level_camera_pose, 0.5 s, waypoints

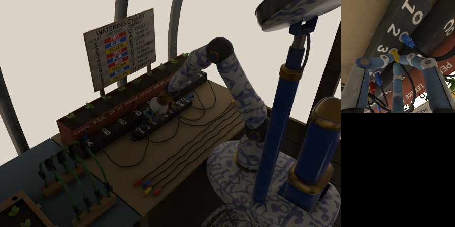R -112 964 1215, -42 85 32, -68 -53 51, 9, tips 0 -18 146, 10 4 142, -9 3 143. Base. Camera 1037, -1 62 79, 100 1 0
R472741554458585532432447551009t500500500i500500500m500500500 B500500500

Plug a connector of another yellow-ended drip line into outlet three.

R472740554458585533432447551000i495498498m506499497
